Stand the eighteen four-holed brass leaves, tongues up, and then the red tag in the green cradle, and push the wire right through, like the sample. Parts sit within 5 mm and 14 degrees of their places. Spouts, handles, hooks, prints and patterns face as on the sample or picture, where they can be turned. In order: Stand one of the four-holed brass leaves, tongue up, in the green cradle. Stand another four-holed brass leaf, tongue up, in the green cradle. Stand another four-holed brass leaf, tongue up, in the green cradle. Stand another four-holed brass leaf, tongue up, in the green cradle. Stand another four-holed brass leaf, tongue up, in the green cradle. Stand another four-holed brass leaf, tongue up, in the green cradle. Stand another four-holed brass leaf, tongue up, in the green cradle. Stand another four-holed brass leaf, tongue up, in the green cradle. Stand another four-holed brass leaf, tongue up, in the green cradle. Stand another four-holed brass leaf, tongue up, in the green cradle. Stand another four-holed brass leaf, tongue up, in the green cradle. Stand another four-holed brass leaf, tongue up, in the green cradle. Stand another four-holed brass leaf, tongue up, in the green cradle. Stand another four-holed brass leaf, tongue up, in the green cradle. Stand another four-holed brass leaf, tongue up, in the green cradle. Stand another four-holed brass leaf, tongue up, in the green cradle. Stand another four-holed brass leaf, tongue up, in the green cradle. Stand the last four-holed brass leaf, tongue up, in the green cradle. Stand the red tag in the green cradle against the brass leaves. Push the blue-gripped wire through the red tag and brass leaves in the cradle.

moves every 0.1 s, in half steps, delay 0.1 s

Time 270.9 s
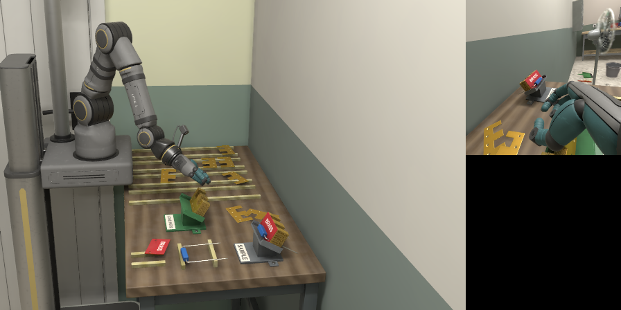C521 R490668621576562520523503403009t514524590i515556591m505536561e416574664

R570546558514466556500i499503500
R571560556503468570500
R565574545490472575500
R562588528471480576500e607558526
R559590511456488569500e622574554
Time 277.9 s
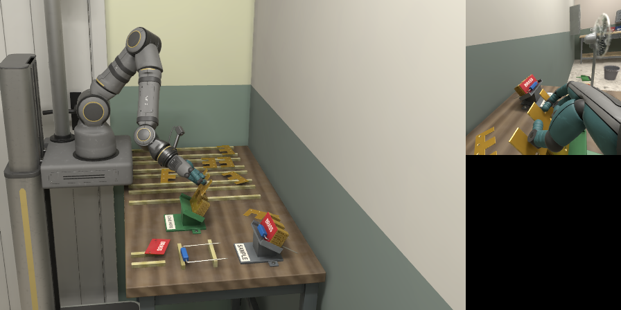C521 R486667615580558516520499402010t515523591i515554592m506537553e435582684

R485520503
R491512502503500494500
R498506502500500498500
hold
hold
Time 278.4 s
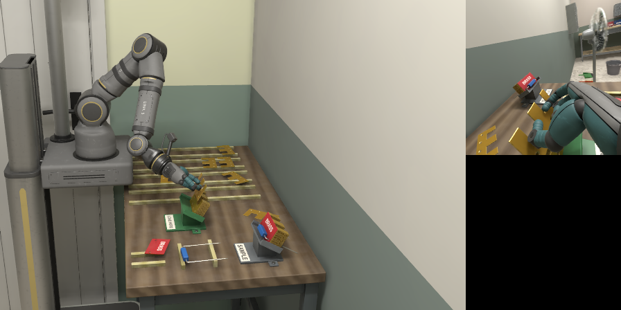C521 R484670616584552517520500402010t515523591i515554592m506537553e439586681

hold
R500504500500500502500
R498512500
R494524499499502504500e520522502
R492534499
R492538499
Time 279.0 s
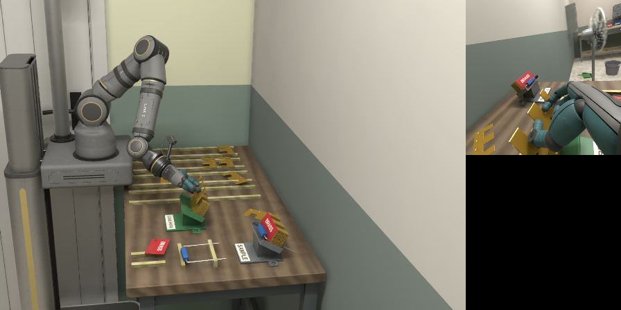C521 R483673616583553516519500402010t515523591i515554592m506537553e441588681

R491538496500502502500
R493532497t500506498i502492496m500500499
R494526499
R496516499
R498510500t500505498i500494497
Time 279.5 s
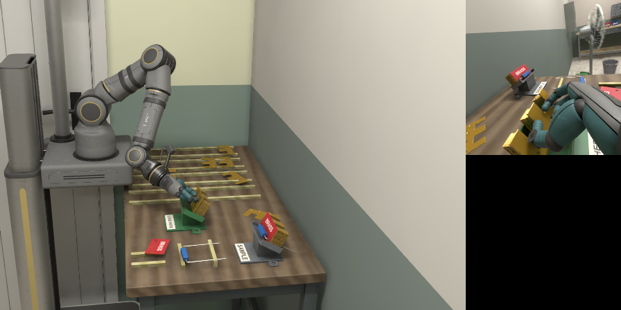C521 R481680615583554515518500402010t514523591i515554592m506538553e446594679

Rt500502499i500498499
Rt500499500i500501500
R500500500i500502500
Rt500497500i500503500
Rt499495500i499507500m500499504
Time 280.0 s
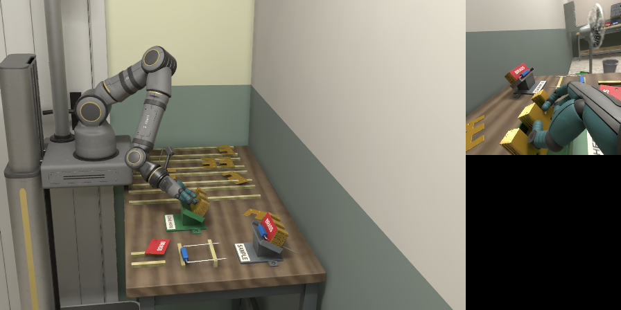C521 R481681615583554515518500402011t514522591i515555592m506537552e447595679

Rt500496500i499505500m500499506
Rm500499506
Rm500500505
Rm500500504
hold
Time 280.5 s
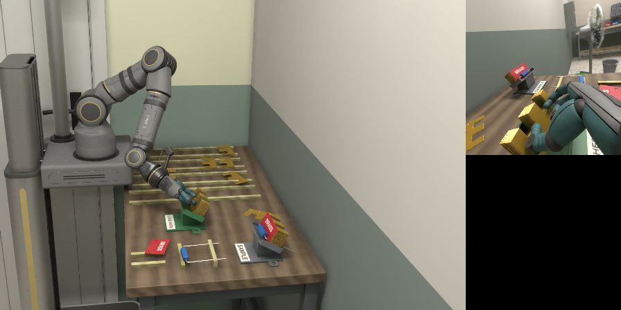C521 R481681615583554515518500402018t514518591i514560592m506536560e447595679

hold
R494494499
R488488498m500500501
R482478497500498500500
R484470499500496500500
R499460508496486501500e478472510
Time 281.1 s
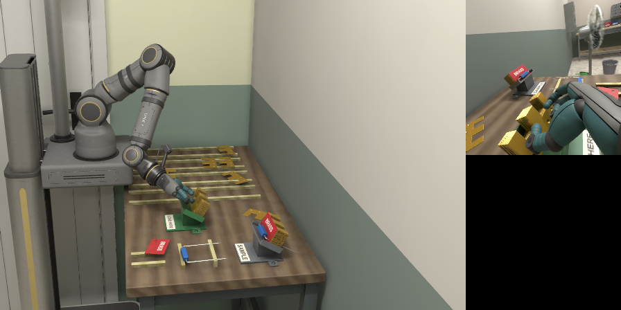C521 R479679615583554515518500402018t514518591i514560592m506536562e446594679

R521452520491474504500e476470520
R553450543482456507500e478474528
R579454564476440508500e482480529
R596472585470426509500e499498528
R599490598466416508500e514516525
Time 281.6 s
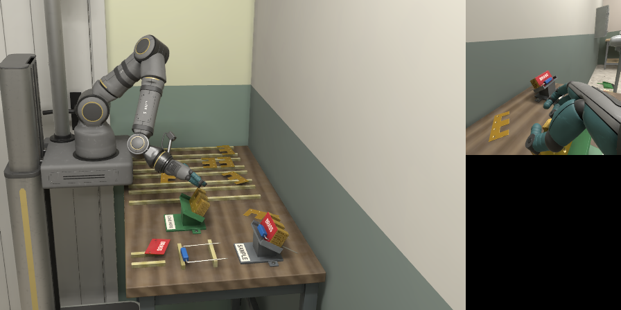C521 R487669624573560532546491412018t514518591i514560592m506536562e441588683

R592506607462412507500e526530523
R583516609461410503500e530538522
R568522611461410501500e530540522
R556524610462410497500e528540522
R545526608462412495500e524540523
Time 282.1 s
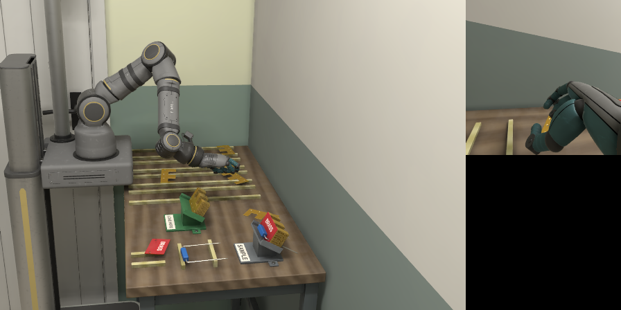C521 R505672648541576551590474465018t514517591i514560592m506536562e446594688

R535526606463412493500e522540523
R526528601463412491500e520540524
R519526595463410489500e518538524
R510528587466410487500e516540521
R505528582466410485500e514540523
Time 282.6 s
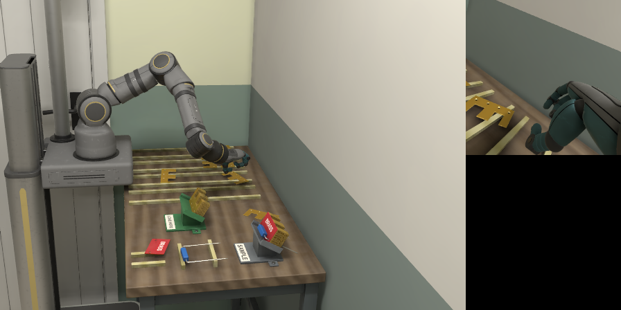C521 R511678671512589545587469538018t514517591i514560592m506536562e451602693

R498530575468410486500e514542523
R495530568468410484500
R491530559470410484500
R490530553473410483500
R489528545475408483500
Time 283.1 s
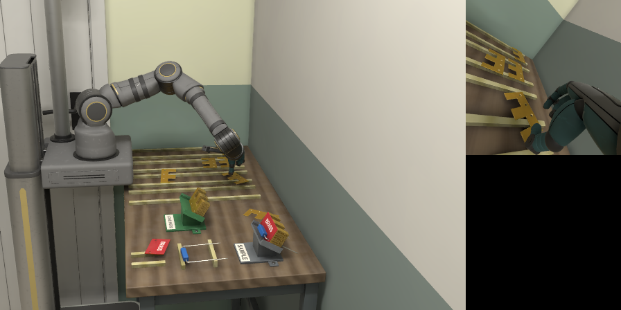C521 R509685686499597524536478591018t514517591i514560592m506536562e453611699

R491528539477408483500
R494526531476410485500
R497526524478414486500
R499522516482428488500
R500516510487442491500e502534513
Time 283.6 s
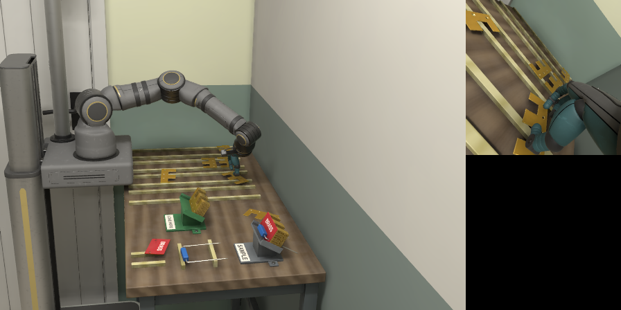C521 R508692693500600505467495594018t514518591i514560592m506536562e455619702

R501510506491464496500e500524510
R499506504494480497500
hold
R500500498500498500500
hold
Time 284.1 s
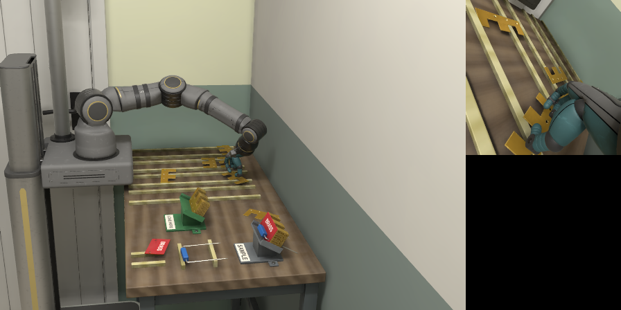C521 R508694694503600500447501585018t514518591i514560592m506536562e455624704

hold
hold
R500502500
R500506500
R500512500
R502516500
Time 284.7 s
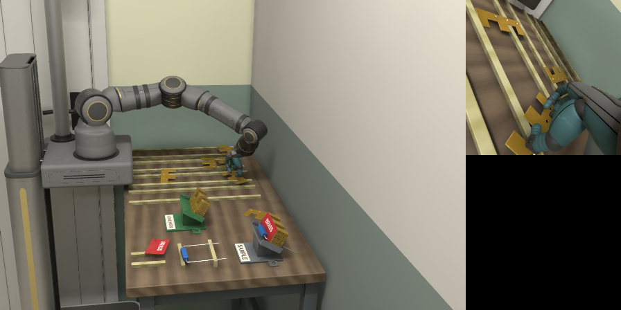C521 R508694694503600500447501585018t514517591i514560592m506536562e455624704

R502516500
R500512500
hold
hold
R500500498
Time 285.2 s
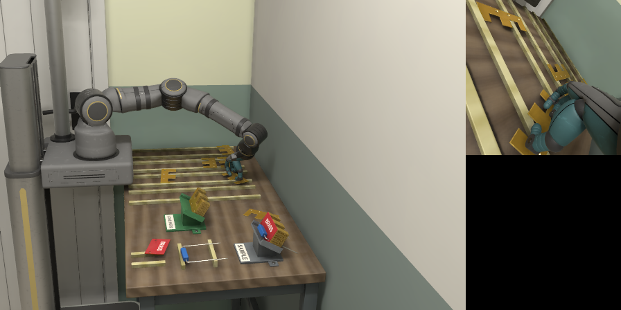C521 R508697694503600500447501585018t514517591i514560592m506536562e456626703

Rt500504500i500497500
Rt500506500i500495500
Ri500495500
Ri501495500
Ri501495500
Rt501502500i501495500
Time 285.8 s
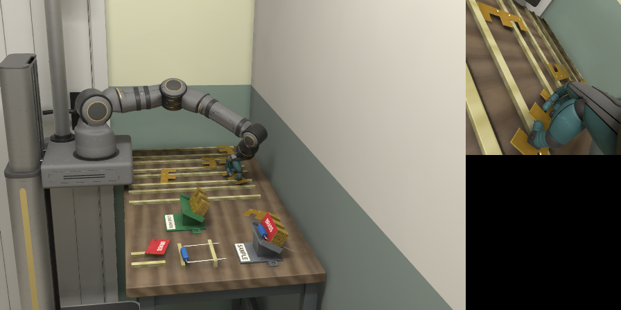C521 R508697694503600500447501585010t514523591i514555592m506536562e456626703

Rt500499499i500498499
Rt500502498i500497498m500500498
Rm500500497
Rt501505498i501495498
R500498500t500505498i501494498m500500497
R500496500t500506498m500500497
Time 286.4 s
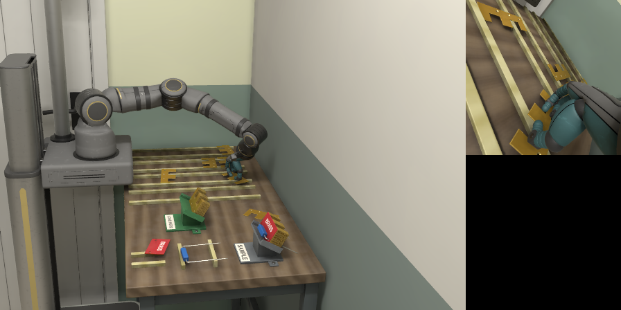C521 R508697694503600500447501585010t514523591i515554592m506536560e456626703

R500492500t500506497i501493497
R500484500i501492497m500500497
R500478500
R500474500
R500474498m500500498
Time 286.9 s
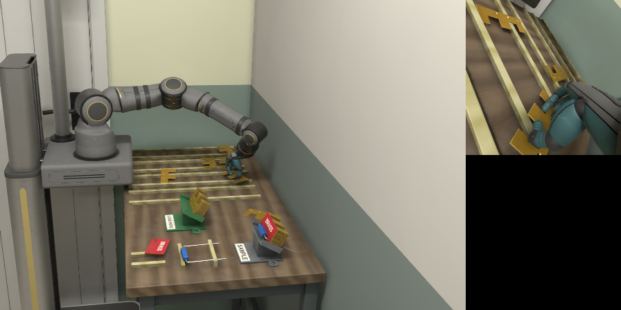C521 R508695694503600500447501585009t514523591i515553593m506536556e455625703

R500478498
R500482498
Rm500501499
hold
hold
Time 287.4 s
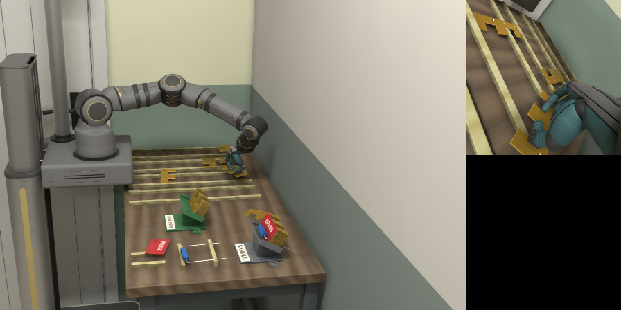C521 R508691694503600500447501585009t514523591i514553593m506537554e455623704

hold
R500498498500502498500
R499496496500504498500
R500494492503514496500
R501490486503524494500
R504486480506536491500
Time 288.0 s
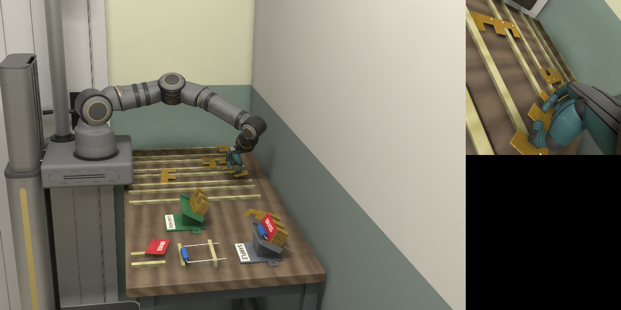C521 R508690694504600501451501587010t514523591i514553593m506537553e455622704

R505482474507546487500
R506480469509554485500
R507478465509558485500
R507476461511558486500
R508476459513558486500
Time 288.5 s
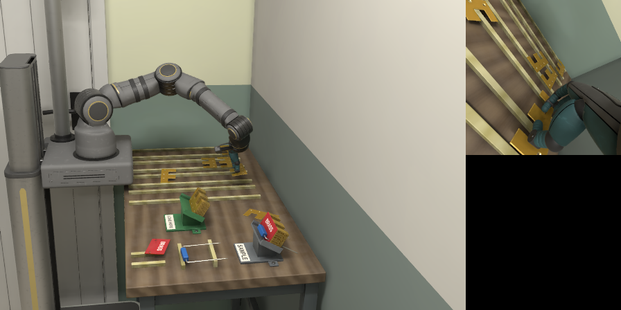C521 R510686688515599503487499599010t514523591i514553593m506537553e452614705

R506476458515558485500e488468498
R504478456517558485500
R504478456519558485500
R505478452519558487500
R503478452521556488500
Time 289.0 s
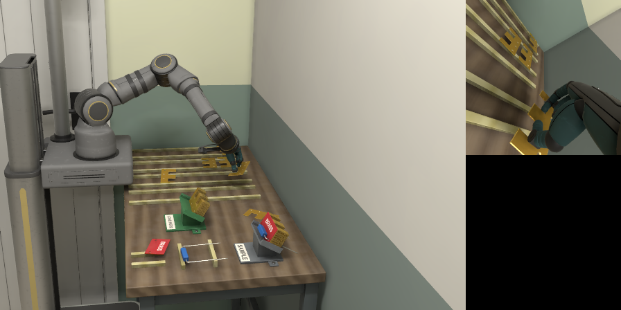C521 R512681678528596506530485594010t514523591i514553593m506537553e449606704

R502478449523556486500
R498478449525556486500e491476484
R496478446525556486500e493480484
R494478446527554489500
R494478444527554489500
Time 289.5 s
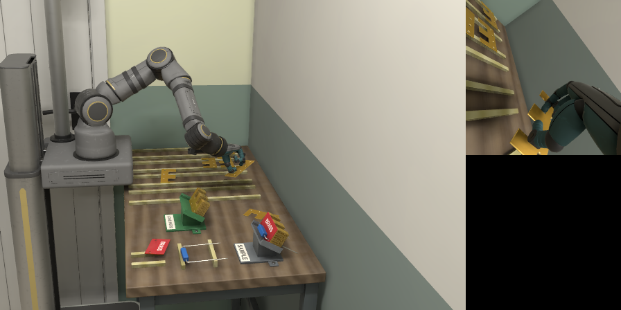C521 R512677667541591508564465569010t514523591i514553593m506537553e447600701

R490478443529552487500t500506498i502492495
R488478443531552488500
R485480442533552488500
R485480442535550488500
R481478441535550488500e492484478
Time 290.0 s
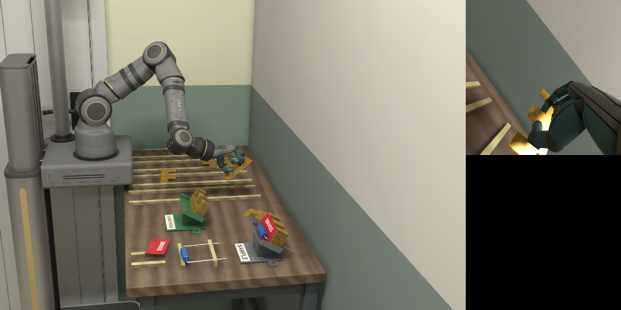C521 R510672654552585510580447528010t514522592i515553592m506537553e446595695

R479480441534548490500e490484480
R476480443536548491500e487482481
R474480442539548489500e486480479
R472478444541548489500
R468478443541546489500
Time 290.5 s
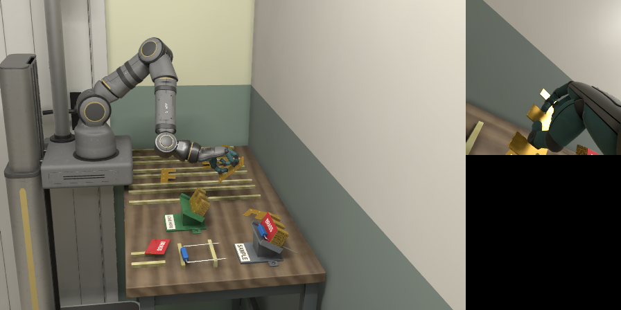C521 R505667642563577512577439481010t514522592i515552591m506537553e443591690

R468480445542544492500
R465480447542542492500
R465482449544542492500
R463484450545542490500t500507496i500493497
R462490454547540491500
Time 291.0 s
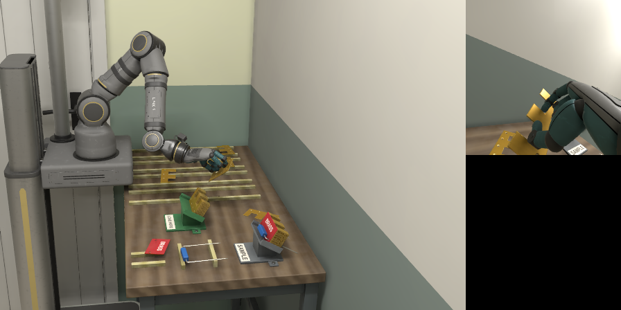C521 R498662630573568513559448439010t514522592i515553591m506537553e438585685

R462496456547540491500
R461506460548538493500e483486484
R460516462548536493500
R462526466548534493500
R465534469546532493500
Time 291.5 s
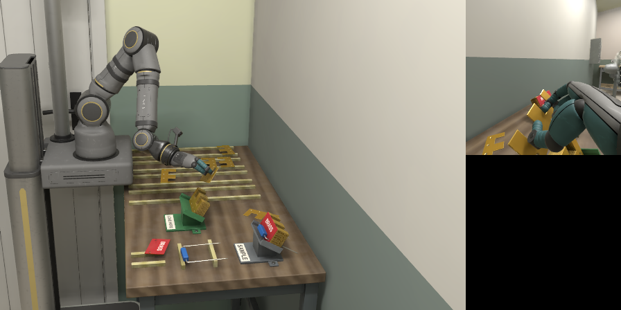C521 R489663620581558513534474410010t514522592i515553592m506537553e433581681

R470536476542526496500
R477532481533520496500
R486522489521512498500
R493514495510508500500
R496506497504504501500
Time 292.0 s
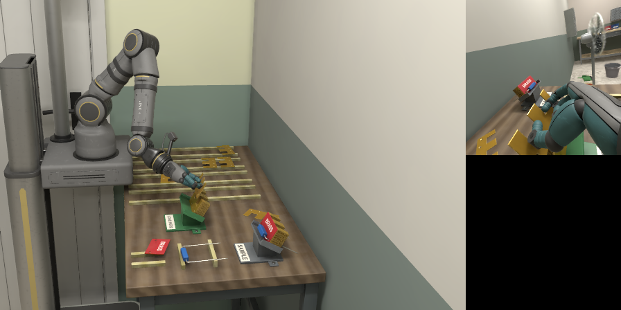C521 R484669616585551514517498402010t514522592i515553592m506537553e434582676

hold
hold
hold
R500504500502496500500
R498512500504494503500
R496524499506492503500
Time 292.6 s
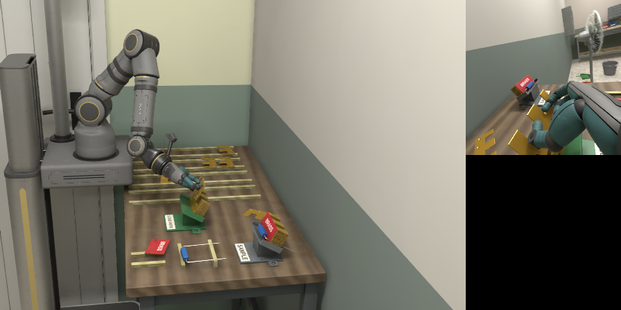C521 R483670616585551514517499401010t514522592i515553592m506537553e434582675

R492532499506494503500
R491538496
R491538496502496500500
R492532499
R494524499e522524494
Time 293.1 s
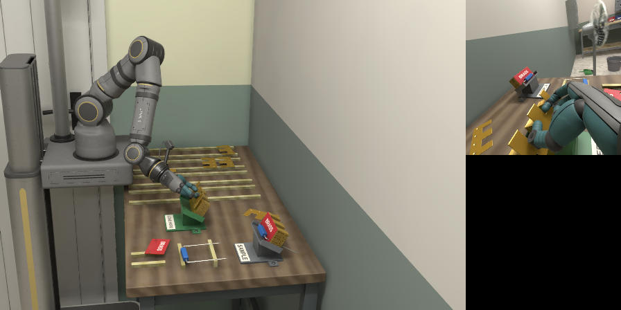C521 R482677615583552519521503402010t514522592i515553592m506537553e439587671

R496516499
Rt500505497i501495498
Rt500502499i500498499
R500500500t500499500i500501500
Rt500498500
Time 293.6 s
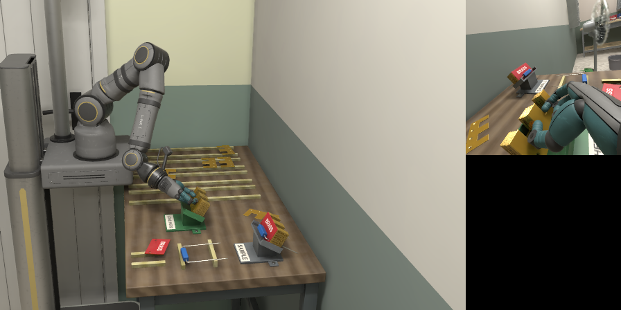C521 R481681615583551520522503402010t514522591i515553592m506537553e442591670

Rt500497500i500502500
Rt499495500i499507500m500499503
Rt500497499m500500505
Rm500500505
Rm500500505
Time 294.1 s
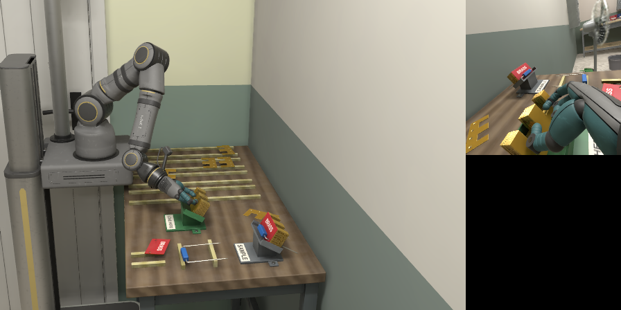C521 R481681615583552520522503402017t514518591i514559592m506537556e442591670

Rm500500504
Rm500500503
Ri500500499
hold
Rm500500501
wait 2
R496494499
R490488498
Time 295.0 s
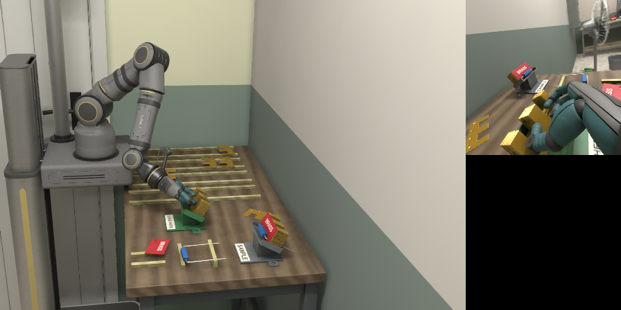C521 R481681615583552520522503402018t514518590i514560591m506537562e442591670

R482480497
R480474496498498502500
R490464498491494502500
R508454501481488504500
R537448511466478506500
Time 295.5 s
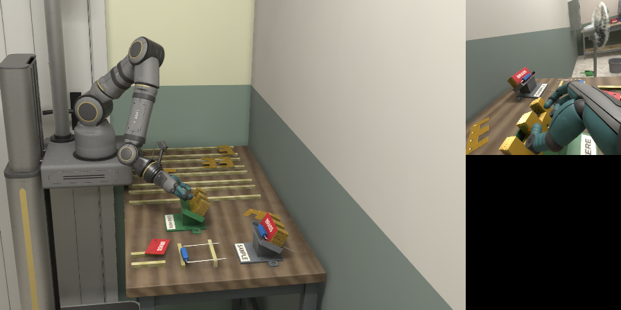C521 R478675615582553520523500403018t514518590i514560591m506537562e439587671

R563448520451468509500
R589460537439458511500e509500549
R602478552432450514500e525518552
R605500571430444513500e537532552
R604516583432440514500e539538550
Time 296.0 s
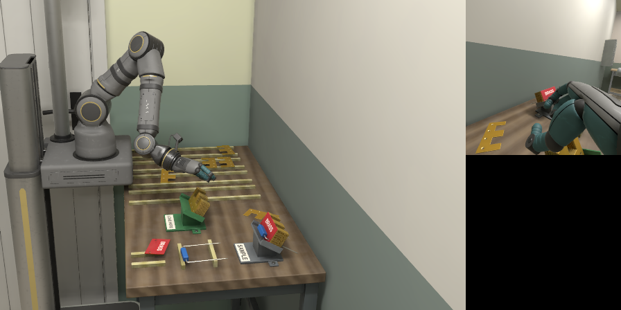C521 R493667622572567518551466421018t514518590i514560591m506537562e438584679

R597524598436438514500e535540553
R591526609438436515500
R581528619440432515500
R572528626442430515500
R560530634446428516500e505524558
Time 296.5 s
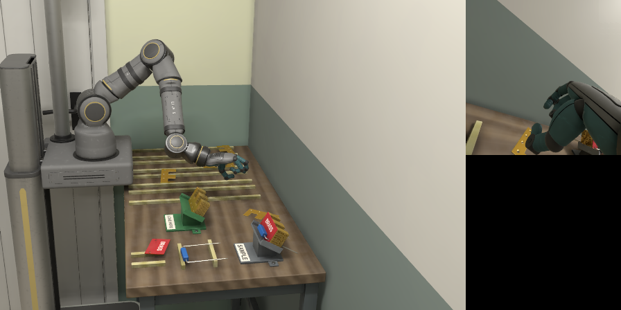C521 R513673645556582512582448478018t514518590i514560591m506537562e444592691

R549530640450426519500e501522559
R535530645454424520500e495518556
R523530647457422520500e492516553
R506530648462420519500e488514551
R492530647464420520500e487516548
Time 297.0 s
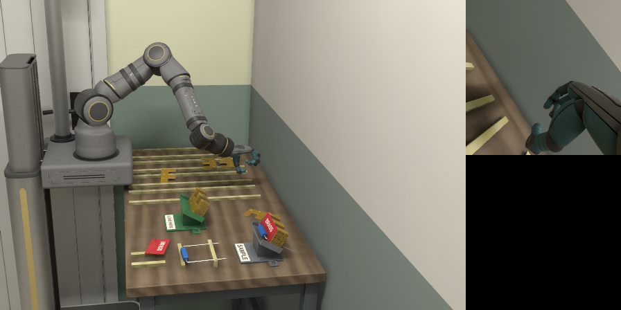C521 R522680676537593506582464545018t514518590i514560591m506537562e444597704

R479530645468418520500e487516546
R467530642471416523500e487520546
R453530640475414524500e487522544
R442532634477416524500e488526542
R434530624481418523500e489526539
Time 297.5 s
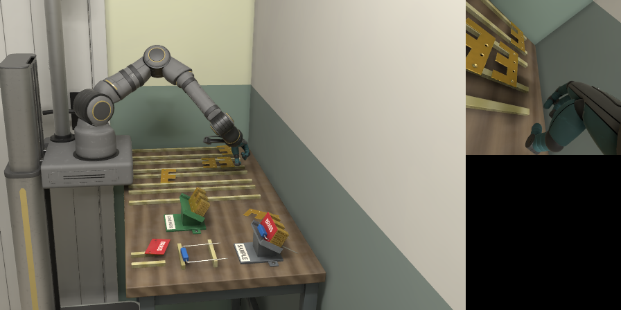C521 R515687708519598501539491591018t514518590i514560591m506537562e441601714

R430528611486422522500e489528537
R436524590490434520500
R448518568495450517500
R466512540498468512500
R482506521499482506500
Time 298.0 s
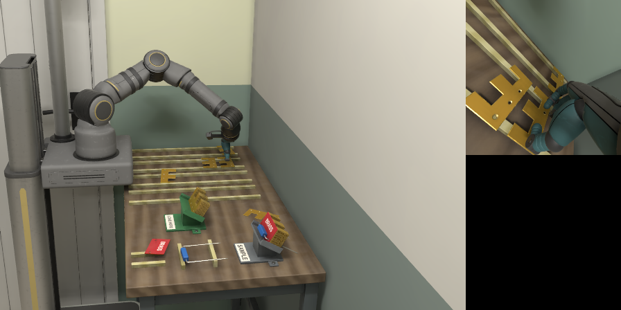C521 R501693730504600498489503599018t514518590i514560591m506537562e439607722

R493502507
R498500502
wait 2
R503502496502500500500
R505506497504498501500
R505512495
